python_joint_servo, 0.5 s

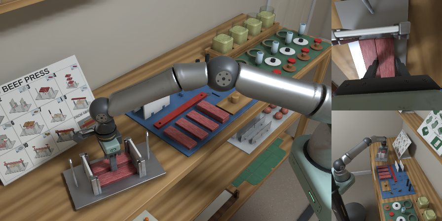R joints 16 68 18 49 -18 66 -23, 739 -108 46, 1 0 -100, 37 -93 0, 50. Torso joints 582. Base. Camera 624 676 892, -7 -77 -63, -99 10 -1
arm.servo_j([0.276, 1.181, 0.310, 0.847, -0.316, 1.145, -0.402])
arm.gripper.move(0.050)
torso.move(0.582)
base.move(0.000, 0.000, 0.000)

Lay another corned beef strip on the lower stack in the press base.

arm.servo_j([0.275, 1.113, 0.301, 0.850, -0.291, 1.206, -0.341])
arm.gripper.move(0.054)
base.move(0.000, 0.000, 0.001)
